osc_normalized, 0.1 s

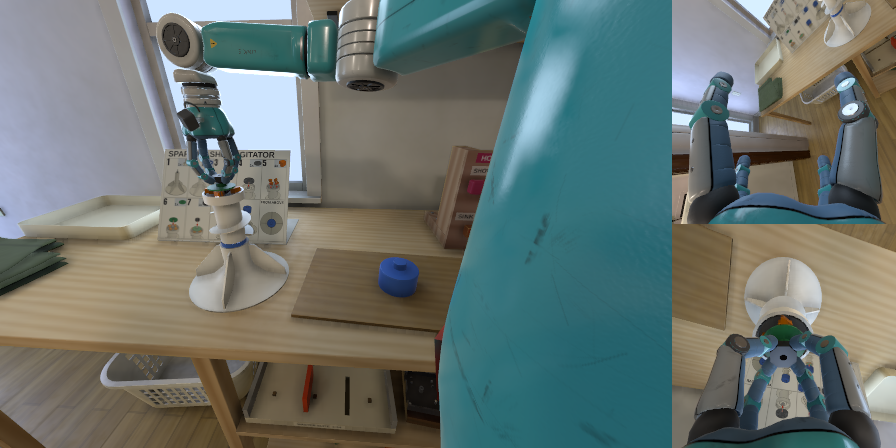R 575 -325 256, 0 1 -100, 100 -2 0, 23, tips 0 -19 122, 18 0 122, 0 18 122, -18 0 122. L 383 254 457, 70 -53 -48, -66 -73 -15, 126, tips 0 73 123, 73 0 123, 0 -73 123, -73 0 123. Base. Head -57 26. Camera 127 -77 368, 50 -75 -43, -83 -55 0

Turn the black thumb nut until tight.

[0.001, -0.001, -0.003, -0.006, -0.001, -0.004, 0.91, 0.000, 0.031, -0.032, -0.033, 0.000, -0.048, 0.000, -0.034, -0.047, 0.033, 0.000, -0.048, 0.000, 0.000, 0.000, 0.000, 0.000, 0.000, -1.00, 0.000, 0.000, 0.000, 0.000, 0.000, 0.000, 0.000, 0.000, 0.000, 0.000, 0.000, 0.000, 0.000, 0.000, 0.000, 0.000, 0.000]
